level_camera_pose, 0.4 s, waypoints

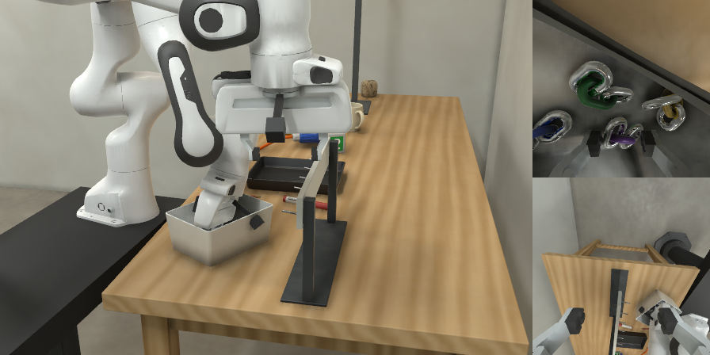R 26 289 886, 5 100 4, -99 4 14, 80. L -133 611 1260, -29 93 -24, -21 -30 -93, 42. Camera 639, 0 35 94, 100 1 0
R507572471505600504401504514080 L467653565471593476479470407042

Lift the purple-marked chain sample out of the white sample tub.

L468653565472593477483471406042
